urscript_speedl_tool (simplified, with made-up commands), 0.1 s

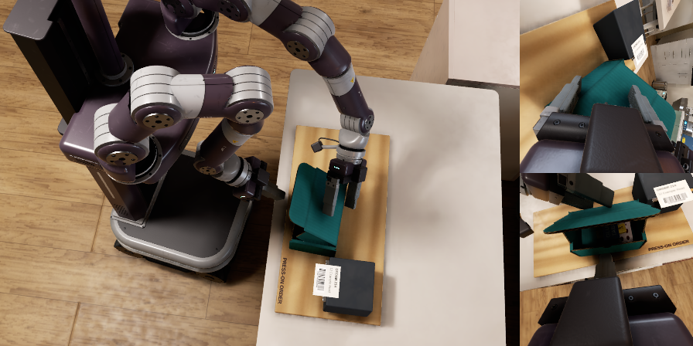R 44 1391 528, 69 71 -13, -18 -1 -98, 0. L 197 1416 506, -14 64 -75, -65 -63 -41, 88. Base. Camera 1521, 0 92 39, 100 0 0

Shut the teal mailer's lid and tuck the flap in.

right: speedl(in_tool([0.153, -0.037, -0.122, -0.06, -0.02, 0.07]), a=5)
right: rq_move(255)
left: speedl(in_tool([0.000, 0.000, 0.000, 0.00, 0.00, 0.00]), a=5)
left: rq_move(17)
set_base([0.000, 0.000, 0.00])
